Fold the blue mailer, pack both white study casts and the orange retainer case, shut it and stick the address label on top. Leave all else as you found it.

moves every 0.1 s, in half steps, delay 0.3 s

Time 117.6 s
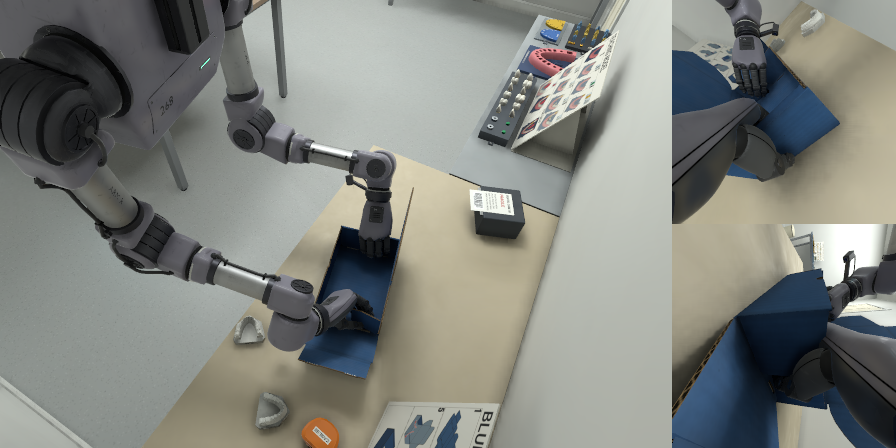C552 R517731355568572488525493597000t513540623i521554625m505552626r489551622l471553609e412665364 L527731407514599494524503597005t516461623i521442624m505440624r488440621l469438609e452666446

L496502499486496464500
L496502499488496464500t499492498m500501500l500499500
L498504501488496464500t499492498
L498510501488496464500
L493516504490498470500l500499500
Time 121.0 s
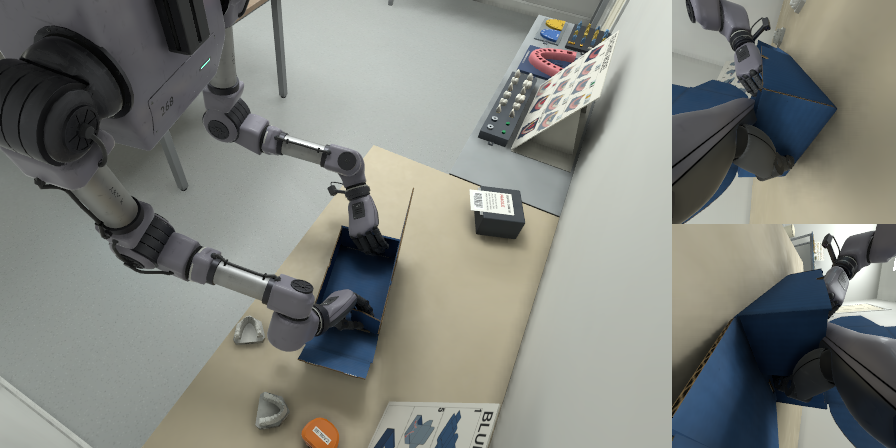C552 R517731354568572488525493597000t513540623i521554625m505552626r489551622l471553609e411665364 L528730406550583477523513596007t514464624i521444625m505441623r488440622l468434609e437666455

L499502503508506539500l500502500
L501502502508506539500l501502500
L499502503506506538500t501497499m500501500l501503500
L499502503507506535500t500502501i500498501m500498502r500501500l500500501
L498502501511504522500t499501501m500497502r500502500l501503500
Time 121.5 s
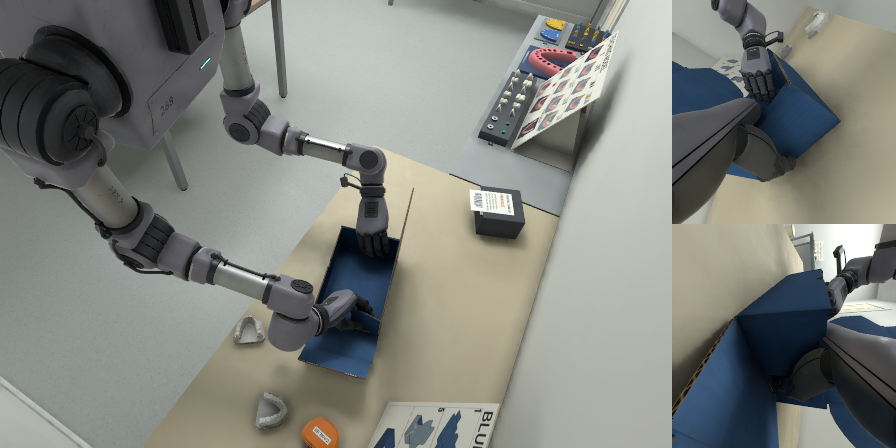C552 R517731354568572488525493597000t513540623i521554625m505552626r489551622l471553609e412665364 L527731407520596479524516596009t516465624i521442625m505440624r488439622l468435609e450667454

L497502499515502508500t500491497i500504498m500499500r500505500l501505500
L496504499516500499500t502476490i499513495m500506497r500503500l501504500
L497502499517500494500t505464482i498520492m500511496r500506498l501505500
L497500497517500494500t506462478i498520491m500511496r501508497l500503499
L496500495517498494500i498521491m500508497l500504499
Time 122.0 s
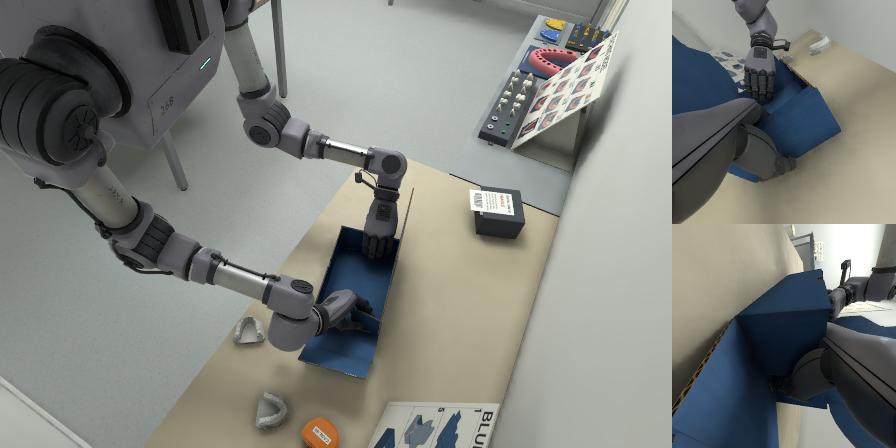C552 R517731354568572488525493597000t513540623i521554625m505552626r489551622l471553609e411665364 L526731407496599487525513596011t515465624i522441625m505438625r488440622l469438609e461665450

L497502497516498497500t506462477i498521490l500503499
L497502497514500498500l499502500
L497502499511500496500m500507497l499501500
Lt507461477l499501500
Ll499501500
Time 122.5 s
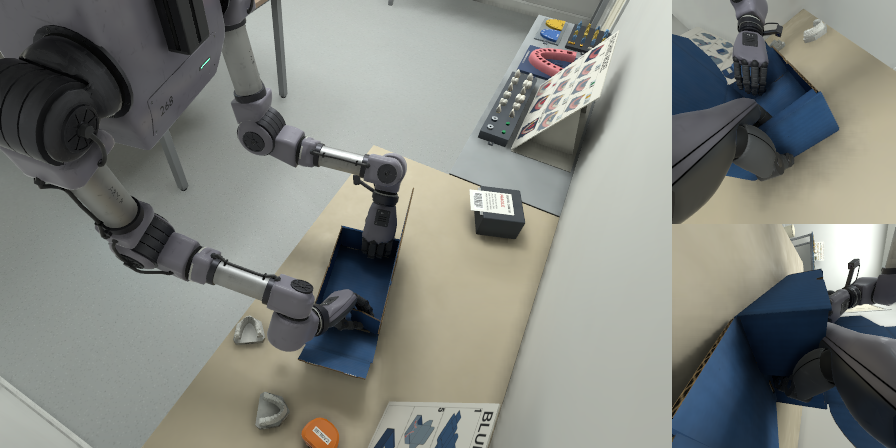C552 R517731354568572488525493597000t513540623i521554625m505552626r489551622l471553609e412665364 L526731407500600502524498597003t514462623i521444624m505443623r488443622l470442609e459665443

Ll499501500
Ll499502500
Ll499502500
L498502501499500498500t507464479i498519491m500506497l499502500
L499500503491500490500t506470485i499515493m500504498r500505498l499502500
L497500503479498481500t505477490i499511496m500502499r500504498l499501500
L497500505475498474500t504481492i499509497m500501500r500504499l499502500
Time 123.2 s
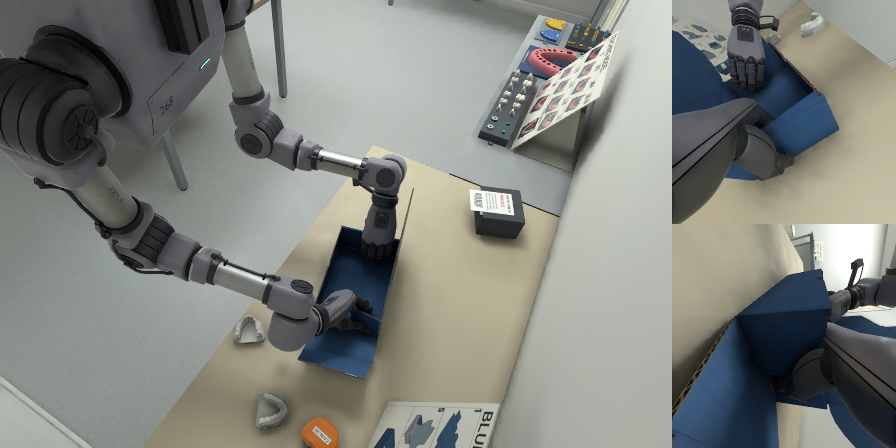C552 R517731354568572488525493597000t513540623i521554625m505552626r489551622l471553609e412665364 L526731407502600506525493597003t514462623i521444624m505443623r488443622l470443609e458665440

L497500503474498473500t503484494i499507498m500501500r500503499l499502499
L499500503478498469500t502486495i500506498m500501500l499503499
L499500503481498468500t502487496i500505498r500504498l499503499
L499500503485496465500t501488496m500500499l499503499
L499500503486496464500t501489497i500504499l499503499
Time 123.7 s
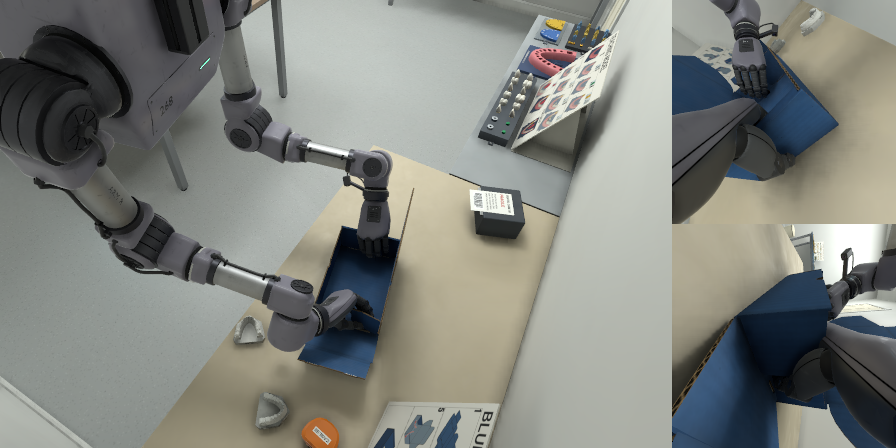C552 R517731354568572488525493597000t513540623i521554625m505552626r489551622l471553609e412665364 L526731407520597489524506597005t516463623i521444625m505442624r488442622l469441610e450666447

L499502503486496464500i500503499r500503499l499503499
L501502502486496464500m500500501l499503499
L499508503486494464500t499489496m500500501l499502499
L495514504488496468500i500502499l499502499
L493518504493498477500t499489496i500503499l500501500
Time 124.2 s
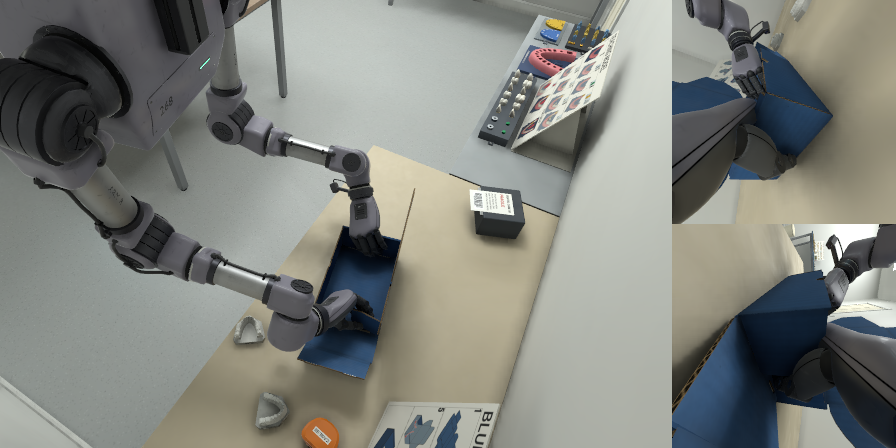C552 R517731354568572488525493597000t513540623i521554625m505552626r489551622l471553609e412665364 L527731407544587479525510596006t517464624i521444625m505441624r488441622l469440610e439666454

Ll500501500
Ll500501500
L489522506
hold
hold
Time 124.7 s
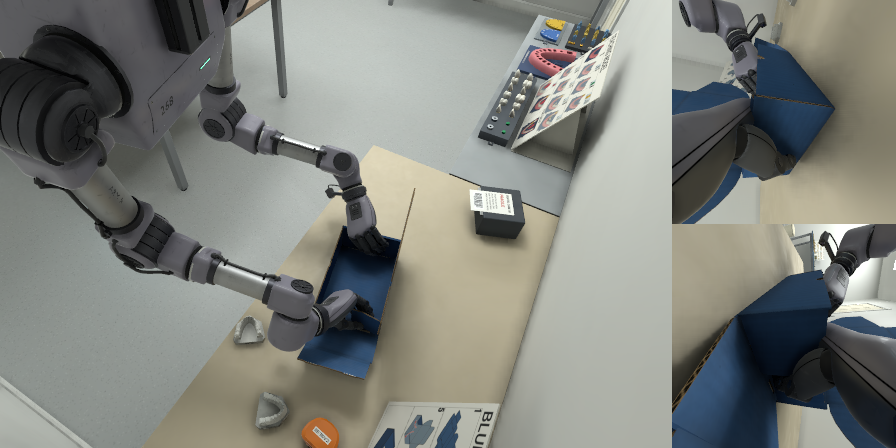C552 R517731354568572488525493597000t513540623i521554625m505552626r489551622l471553609e411665364 L529729406559577477523511597006t516464624i521444625m505441625r488440623l469438610e434666455

L489524506t500491497
L489526506t500492497i500502499
Lt500493498
hold
hold
Lt499493498i500502500
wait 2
Lt500494498
hold
Lm500499500
hold
Lt500491498i500503499m500500499
L489522506t501484494i499507497m500503499r500505498
L489520506r500504498
L489516506496504493500t500495498i500502499m500501500r500501500l500501500
L489514506497504499500t500501500i500499500m500499500r500500501l500499500
L489510506499506511500t500501500m500498500r500499500
L491508505501508523500m500499500r500501500
L496506506502508533500t501500500m500499500r500500499
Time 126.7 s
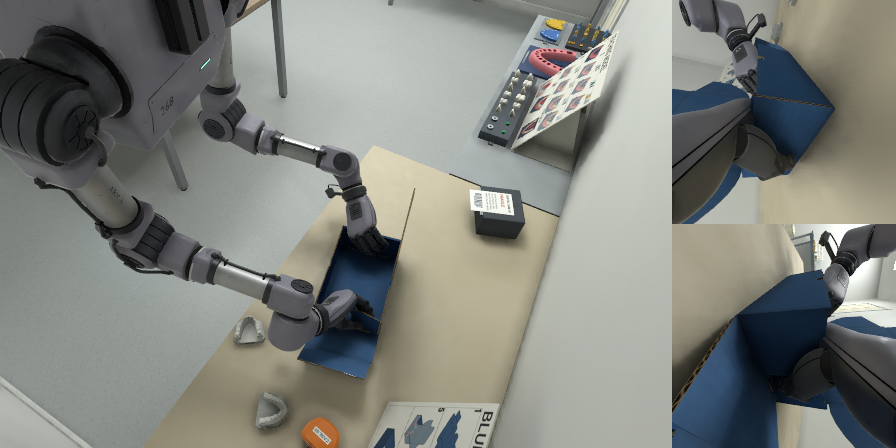C552 R517731354568572487525493597000t513540623i521554625m505552626r489551622l471553609e411665364 L529729406559578477523511597006t516464624i521444625m505441624r488440623l469437610e434666455

L497504505505508536500t501501500i500499500m500499500r500499500l500499500
L497504503506506538500r500499499
L497502503507506540500m500501500
L499502503507506540500m500501500
L501502502507506540500
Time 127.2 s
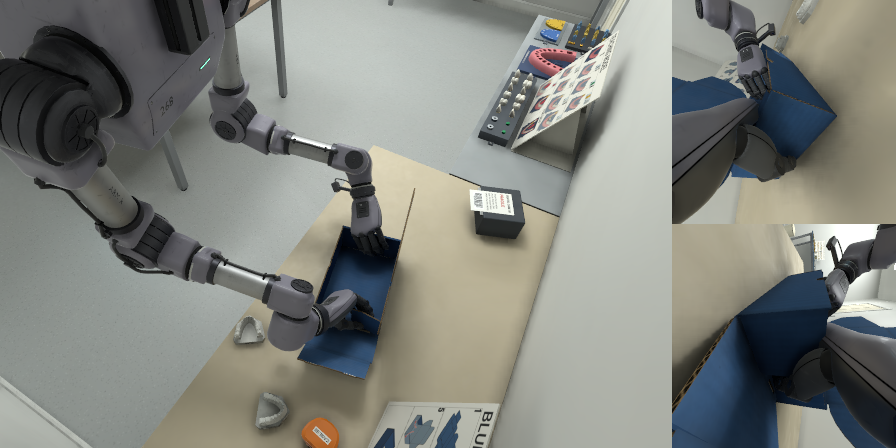C552 R517731354568572487525493597000t513540623i521554625m505552626r489550622l471553609e412665364 L528730407540589477525514596010t516466624i521442625m505439624r488439623l468436610e442667455

L499504503508506537500
L499502503509506535500t499499500i500499500m500500501r500502499l501503500
L498502501512504524500t499497499i500501499r500504499l501506500
L497502499515500508500t500488496i500506498m500502499r501506500l502507500
L496502499516500499500t502477491i499512496m500505497r500503499l500503499
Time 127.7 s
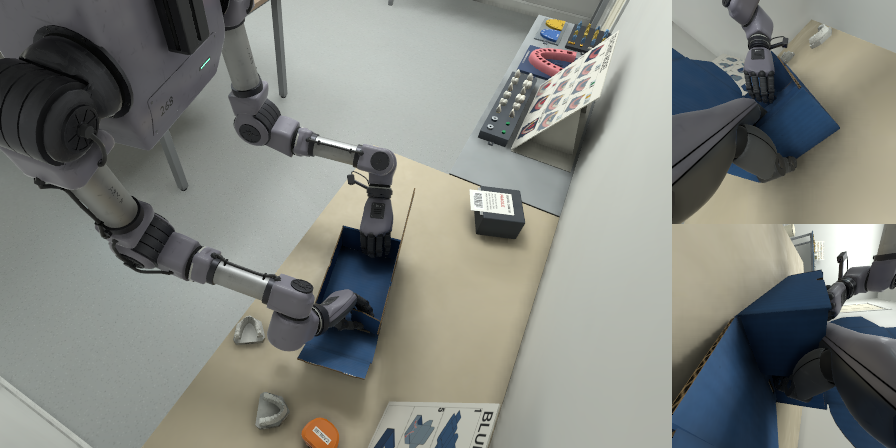C552 R517731354568572487525493597000t513540623i521554625m505552626r489551622l471553609e412665364 L526731407507598481524517595011t516467624i522441625m505440624r488438622l468436610e457666453

L496502499518500496500t504467483i499517493m500509496r500505498l501505499
L497502499517500494500t506462479i498519491m500509496r501507497
L497500497517500494500i498520490r500506498l500503499
L497502497516500497500t506463478i498520490m500509496l500504499
L497502497514498498500r500506498l500503499
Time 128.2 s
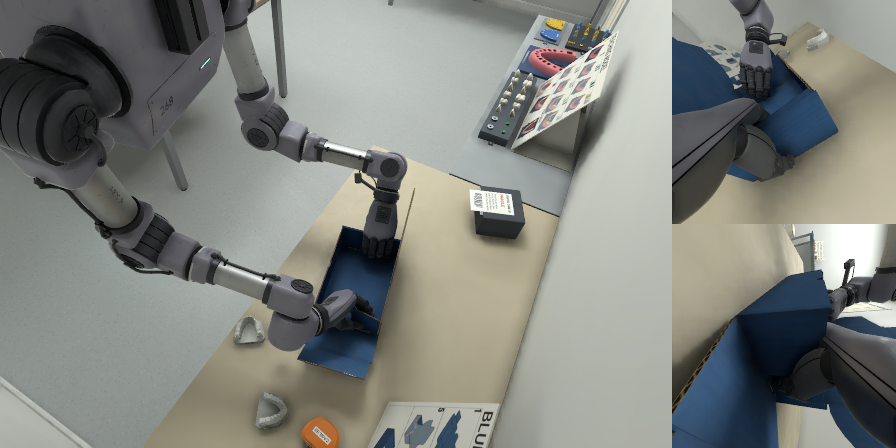C552 R517731354568572488525493597000t513540623i521554625m505552626r489550622l471553609e412665364 L526731407498600493525507597004t515462623i521444624m505442624r488441622l469440609e460665447

L497502499510498497500t507462478l499502500
Ll499501500
L498502501502500499500
Lt507462477m500508497l499502500
hold
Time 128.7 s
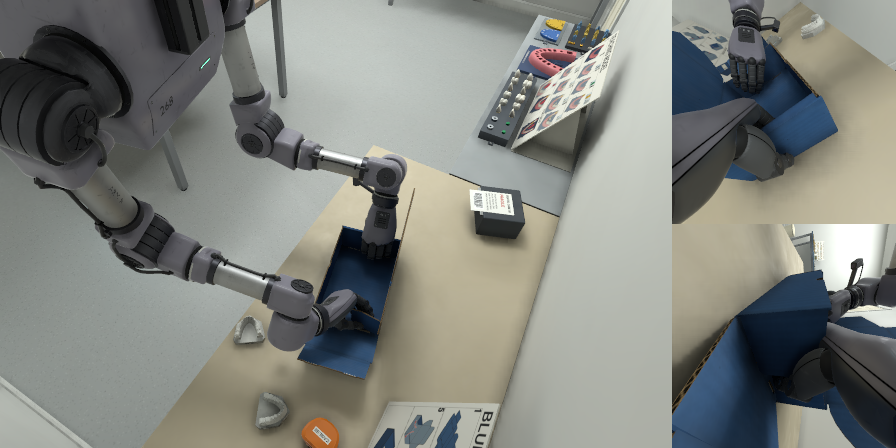C552 R517731354568572488525493597000t513540623i521554625m505552626r489551622l471553609e412665364 L526731407501600506525494597003t514462623i521445624m505443623r488443621l470442609e458665441

Ll499502500
L498502501499498498500t507464480i499518492m500507497l499502499
L499500503491498490500t505471485i499514494m500505498r500504499l499502499
L497500503479498481500t504477490i499510496m500503499r500503499l499501500
L497500505473500475500t504481492i499508497m500502499l499500500
L497500505474500473500t503484494i499507498m500501499l499500500
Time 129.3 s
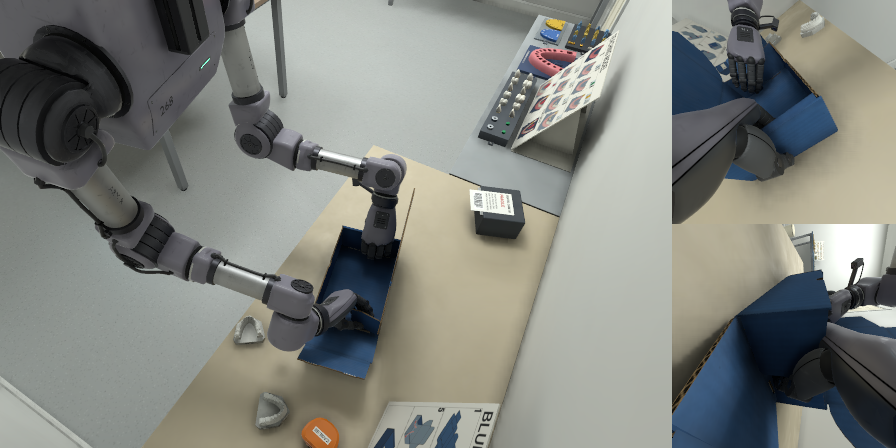C552 R517731354568572488525493597000t513540623i521554625m505552626r489551622l471553609e412665364 L526731407503600506524494597003t515462623i521445624m505443624r488443621l470443609e458665440

L499500503478498469500t503486495i500506498l499502500
L499500503481496468500t502488496i500506498l499502499
L498500501485496467500t501489496i500505498r500503499l499503499
L499502503486496464500t501489497i500504499m500501500l499503499
L499502503486496464500t500490497l499502500
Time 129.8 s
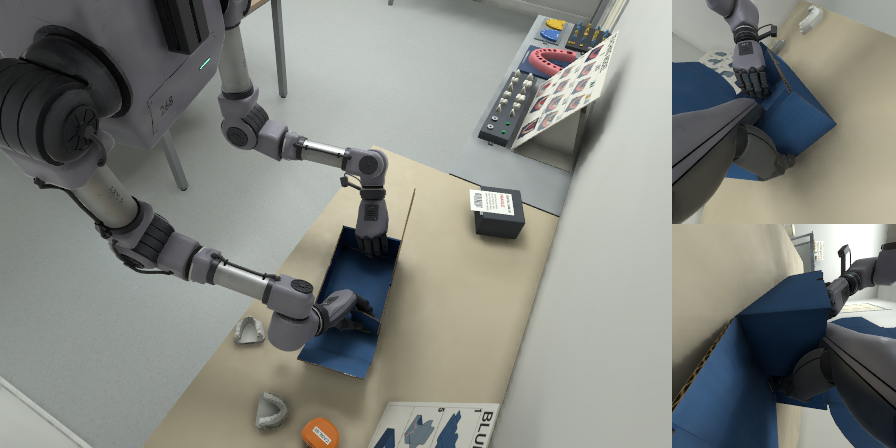C552 R517731354568572488525493597000t513540623i521554625m505552626r489550622l471553609e412665364 L527731407525596486525508597005t516463623i521444624m505442624r488441622l469440610e448667449

L499502503486494464500i500503499l499502500
L501506502486494464500t500490497l499503499
L497512503489496466500l500504499
L494518506493498477500t499490496i500502499l500503499
Li500503499l500502500
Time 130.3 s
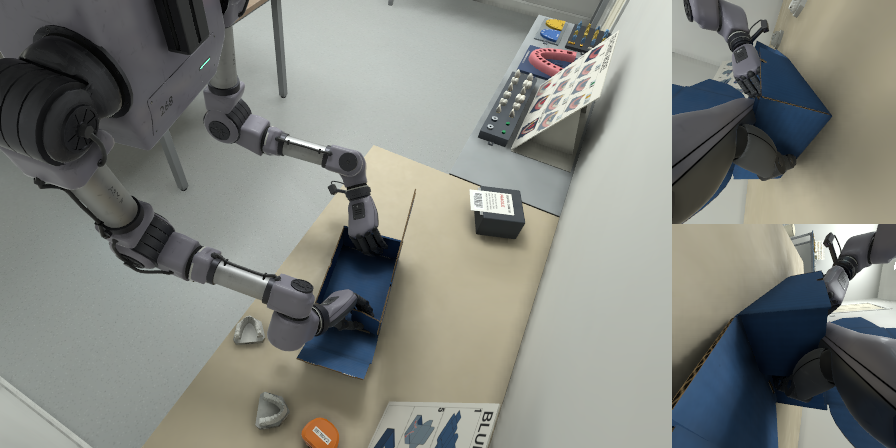C552 R517731354568572487525493597000t513540623i521554625m505552626r489550622l471553609e412665364 L528730406552582477524511596006t517464624i521444624m505442624r488441622l469438610e437666454

hold
Lt500491497m500501500
Lr500504499
Ll501504499
Lt500490497
hold
Lt500491497l500503499
L489524506t500492498
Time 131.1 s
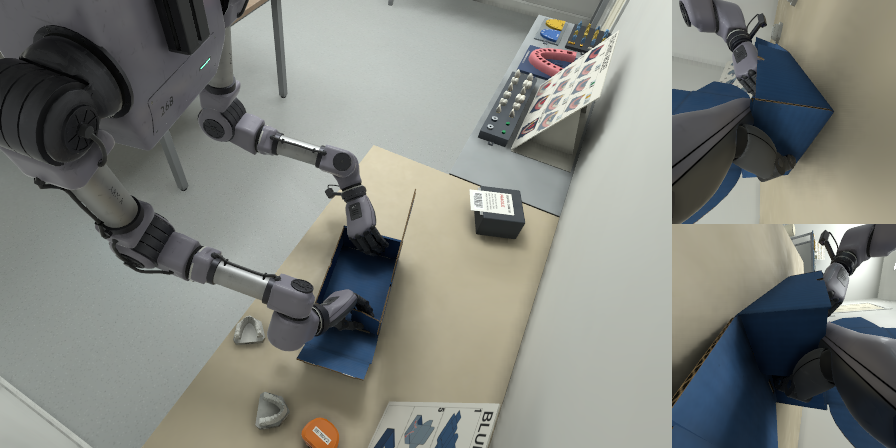C552 R517731354568572487525493597000t513540623i521554625m505552626r489550622l471553609e411665364 L529729406559577477522512597006t516464624i521444624m505441625r488440623l469438610e434666455

L489526506t500493498i500502500l500502499
hold
Lt500494498l500501500
Lm500500499
hold
hold
Li500501499m500501500
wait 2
L489522506t501487496i500505498m500502499
L489520506t501486495i499506498m500503499
L489516506496504493500t500496499i500502500m500501500r500501499l500501500
L489512506497504499500t500501500i500499500m500499500r500499500l500499500
L491510505499506511500t500501500
L491508505502508525500t500499500m500501500r500501500l500501500
L496506506504508532500t500499500m500501500r500501500l500501500
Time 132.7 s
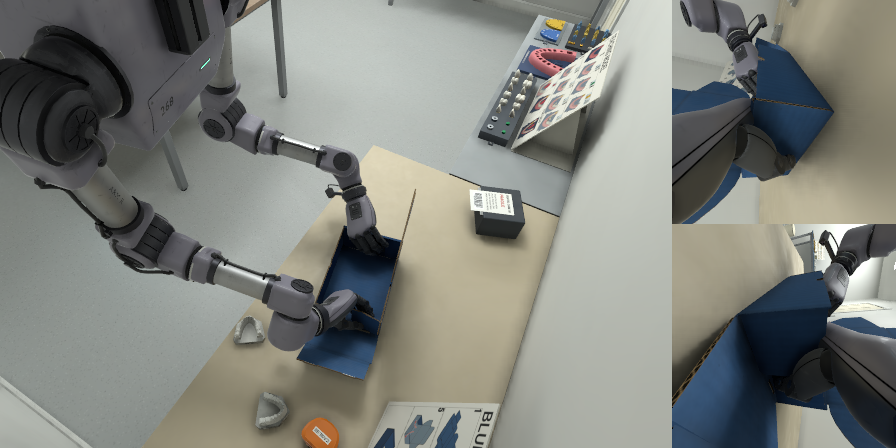C552 R517731354568572487525493597000t513540623i521554625m505552626r489550622l471553609e411665364 L529729406559578477523512597007t516464624i521444625m505441625r488440623l469437610e434666456

L497504505505508536500t501500500i500499500m500499500r500499500l500499500
L497504505506506538500r500499500
L499502503506506538500
L499502503506506538500i500501500
L501502502507506540500
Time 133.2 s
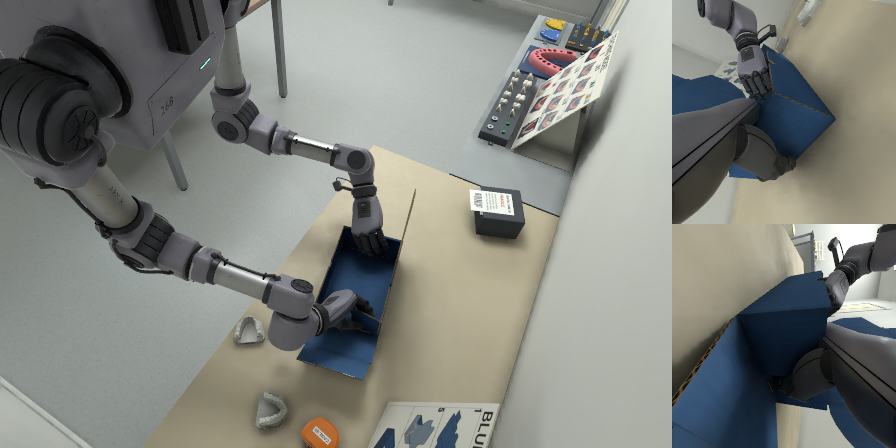C552 R517731354568572487525493597000t513540623i521554625m505552626r489550622l471553609e412665364 L527730407536590477525514596009t515466624i521442624m505440625r488439623l468436610e442667455

L499502503508506539500
L500502500509506535500t499500500i500498500r500502499l501503500
L498502501511504522500t499497499i500501500r500504499l501506500
L496502499514500506500t500490497i500504499m500502500r501506499l502507500
L496502499516500499500t502479492i499511496m500505498r500505498l500503499
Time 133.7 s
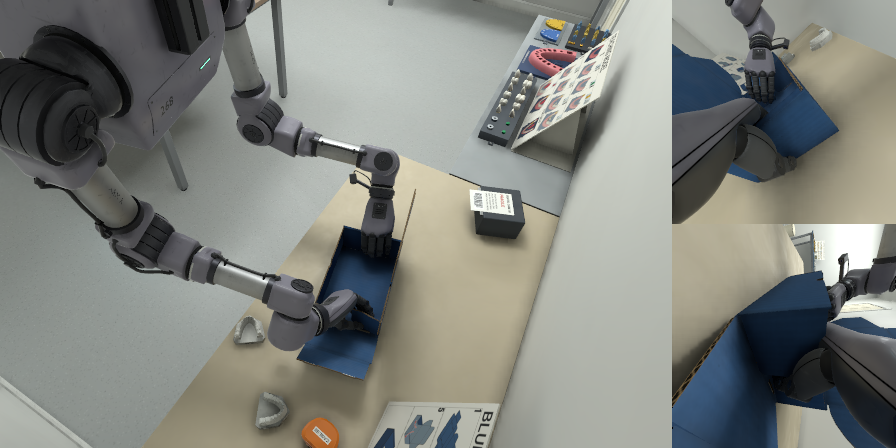C552 R517731354568572487525493597000t513540623i521554625m505552626r489550622l471553609e412665364 L527731407506598481524517596011t516466624i521441625m505439625r488438623l468435610e457666453

L495502497518500496500t504468484i499516493m500508496r500506498l501505499
L497502499518500496500t506462478i498519491m500509496r501507497l501505499
L497502497515498495500t506462478l500503499
L497502497515500495500i498520491m500508497l500504499
L497502499513500496500l500503499
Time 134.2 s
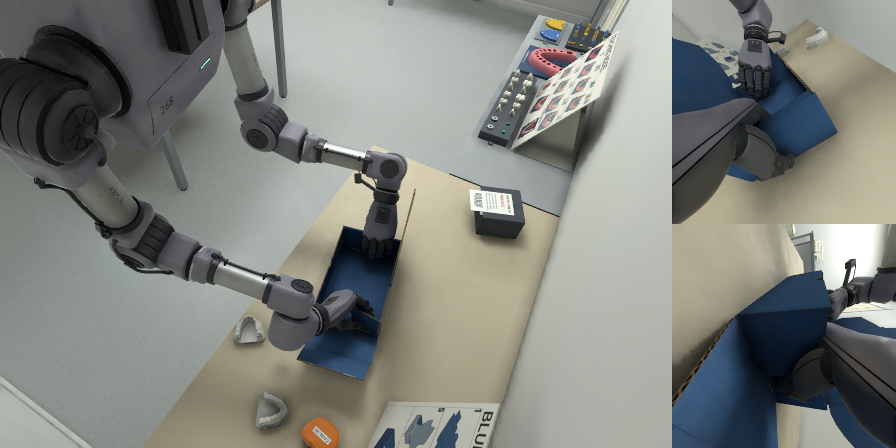C552 R517731354568572487525493597000t513540623i521554625m505552626r489550622l471553609e412665364 L526731407499600495525505597004t515462623i521444624m505442623r488442622l469441609e460665447

L497502499510498499500l500502500
Lt507462477l499501500
hold
L498502501502500499500t507461477l499502500
hold
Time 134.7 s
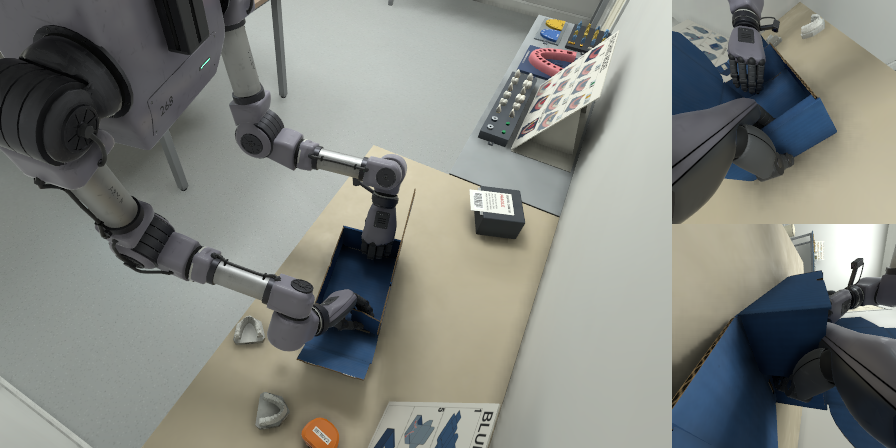C552 R517731354568572488525493597000t513540623i521554625m505552626r489550622l471553609e412665364 L526731407501600506525494597003t514462623i521445624m505443623r488443621l470442609e458665441

hold
L499502503489498491500t507464479i499517491m500506497r500505498l499502499
L497500505479498480500t505470485i499513494m500504498r500504499l499502499
L496500506475500474500t504477490i499509496m500502499r500503499l499502500
L497500503474500473500t504481492i499508497m500502499l499501500
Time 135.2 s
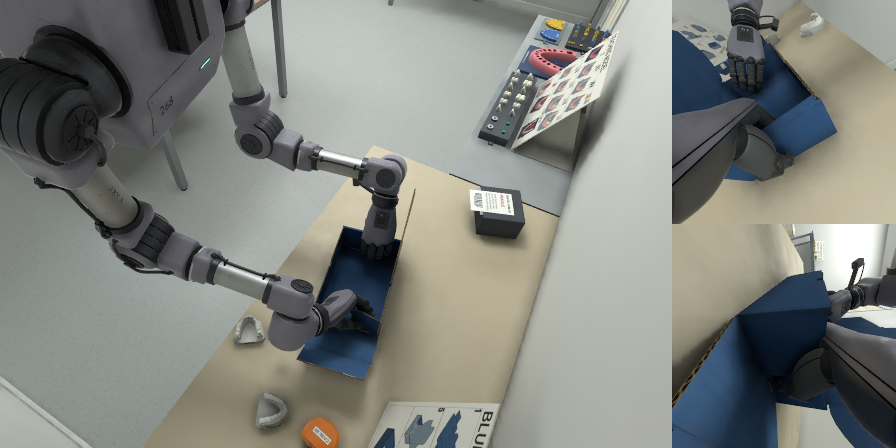C552 R517731354568572488525493597000t513540623i521554625m505552626r489550622l471553609e412665364 L526731407502600506525493597003t514462623i521445624m505443623r488443621l470442609e458665440

L499500503476498470500t503484494i500506498m500501499l499502500
L499500503481496468500t503486495i500505498l499503499
L499500503485496465500t502488496i500504499m500501500l499504499
L499502503486496464500t501489496l500504499
L499502503486494464500i500503499l500504499
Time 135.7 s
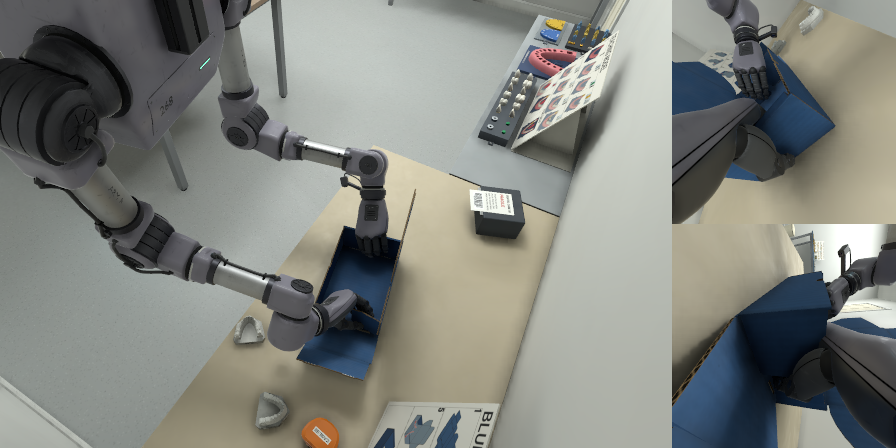C552 R517731354568572488525493597000t513540624i521554625m505551626r489550622l471553609e412665364 L526731407525596486525508597005t515463623i521444624m505442624r488441622l469440610e448667449

L501502502486494464500t500490497m500501500r500504498l500504499
L499506503486496464500l500504499
L497512503489496466500i500502500l500504499
L494516506492496475500i500501500m500499500r500502499l500503499
Lt500490497i500502500m500500499
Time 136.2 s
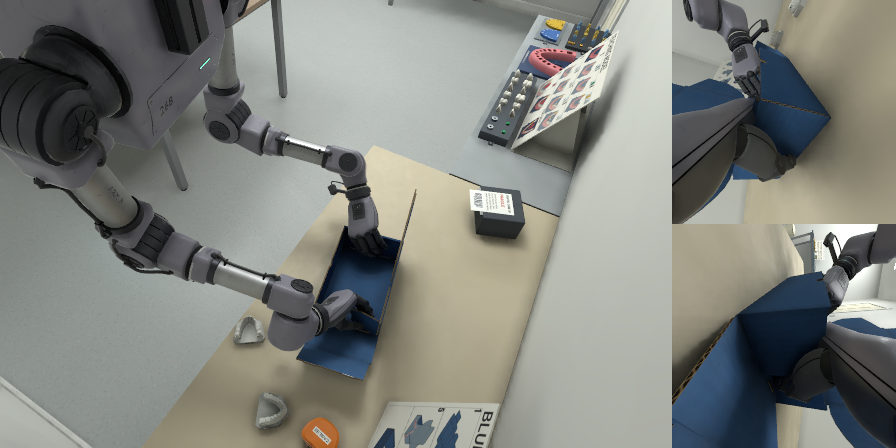C552 R517731354568572487525493597000t513540623i521554625m505552626r489550622l471553609e412665364 L528730406552583478524511596006t517464624i521444624m505442625r488441622l469439610e437666454

L490520507495502491500i500503499
Li500503499r500503499l500503499
Lm500501500
Ll500502499
hold
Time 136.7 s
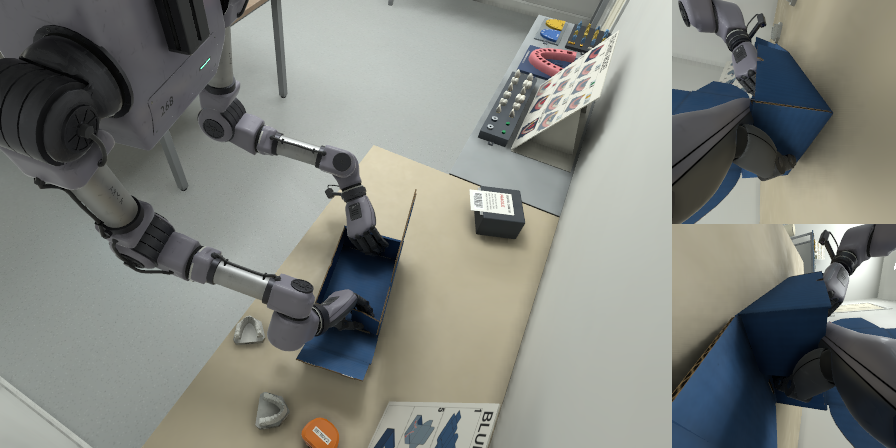C552 R517731354568572487525493597000t513540623i521554625m505552626r489550622l471553609e411665364 L529729406559577477523511597006t516464624i521444625m505441624r488440622l469438610e433666455

Ll500501500
Lt500491497i500502499
L490524507t500492498l500501500
Lt499493498i500501499r500503499
L490526507
Lt499494498m500501500r500502499
Li500501500m500500501
Lm500501500
Lt500495498m500500499
Lm500500499
hold
Lm500501500
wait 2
L489522506t501485495i500506498m500503499r500503499
L489518506i499507498m500504499
L489516506496506493500t500495499i500502500m500501500r500501500l500501500
L489512506497506499500t500501500i500499500m500499500r500501500l500501500
L492510507500506513500t500501500r500499500l500499500
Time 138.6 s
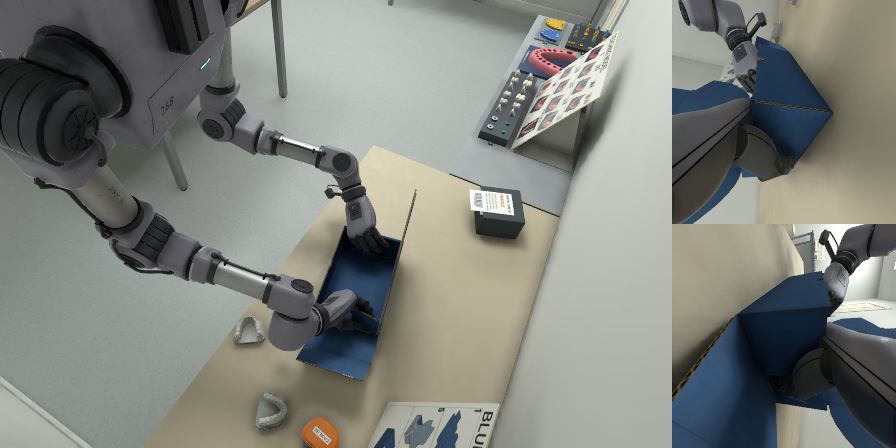C552 R517731354568572487525493597000t513540623i521554625m505551626r489550622l471553609e411665364 L529729406560577478522511597006t516463623i521444624m505441625r488439622l468436610e433666455

L492508507502508525500t500499500i500501500m500501500r500501500l500501500
L496506506502508533500t501499500i500501500m500501500l500501500
L497504505503508537500t501500500i500499500m500499500r500499500l500499500
L497502503506508538500
L499502503506506538500t501500499
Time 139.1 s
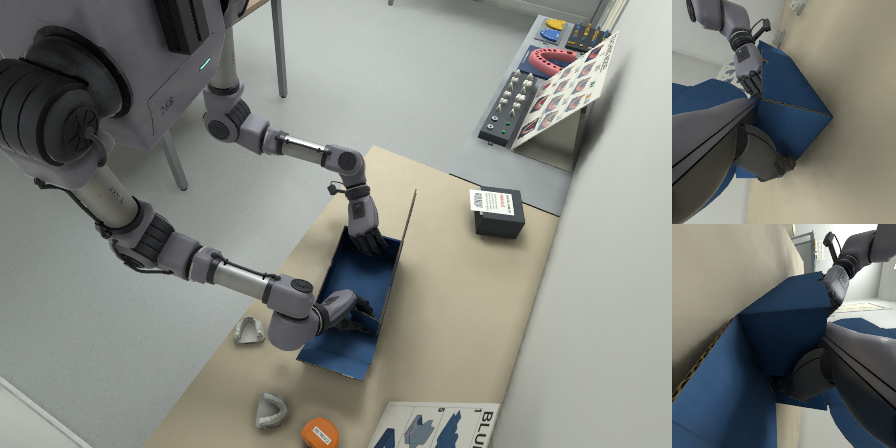C552 R517731354568572487525493597000t513540623i521554625m505552626r489550622l471553609e412665364 L528730406551583477523512596009t515465624i521442625m505440625r488438622l468436610e437666455

L499502503506506538500
L499502503507506540500
L499502503508506539500t500499500i500501499
L499504503510506537500t499501501i500499500m500501500r500503499l501503500
L498504501511504522500t499497500i500502500r500505499l501506500
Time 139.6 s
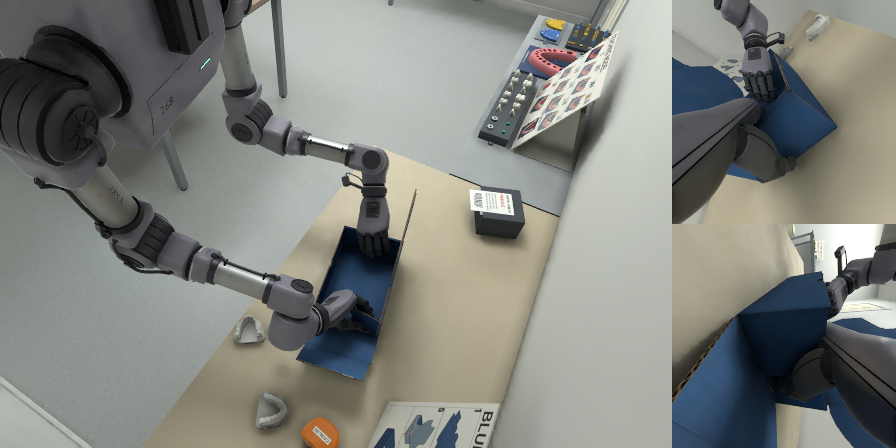C552 R517731354568572487525493597000t513540624i521554625m505551626r489550622l471553609e412665364 L527731407517596479525516596011t516466623i522441625m505439625r488437622l468435610e450667454

L497502499515502508500t501486495i499508498m500504499r501507499l501505499
L496502499516500499500t503471487i499516494m500508497r500504498
L497502499516498497500t505463479i498520490m500510495r500506498l500504499
L495502497517498494500t506463479m500509496r500506498l500502500
L497500497517500494500t506463479i498521490m500510496r500505498l500502500
